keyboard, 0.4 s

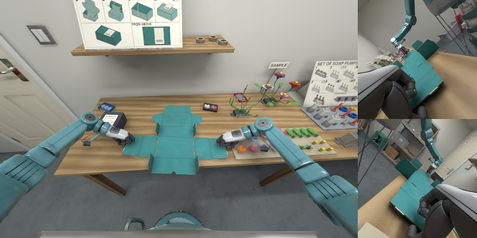R 228 575 318, -24 97 1, -97 -24 4, 8, tips 17 17 107, 20 35 72, 6 44 74. L -267 578 336, 24 97 -1, -97 24 4, 7, tips 16 -17 107, 20 -35 72, 6 -43 74. Base. Head 0 48. Camera 585, 0 74 67, 100 0 0

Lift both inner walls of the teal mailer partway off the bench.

R> a9 r9 w1 j3 x1 L> d10 r9 s1 l3
